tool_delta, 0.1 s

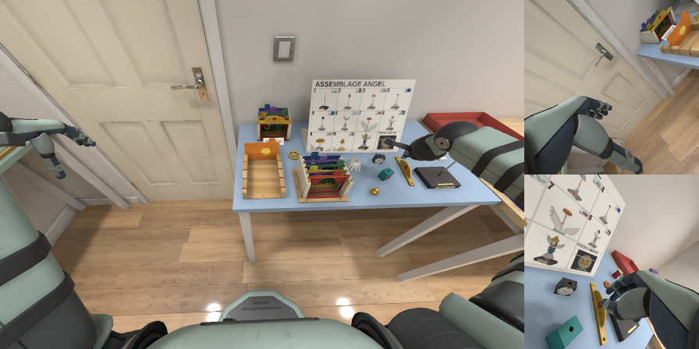R 519 451 459, 11 97 24, 73 -24 64, 9, tips 14 40 102, 17 63 105, 3 59 105, -8 27 57. L -413 272 277, 0 100 0, 3 0 -100, 81, tips 13 10 103, 18 -89 104, 3 -89 105, -11 -90 102. Base. Camera 1362, 0 77 64, 100 0 0

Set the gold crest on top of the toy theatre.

R488530513498497519499t500500500i500500500m501501500r500500501 L500500500500500500500 B500500500
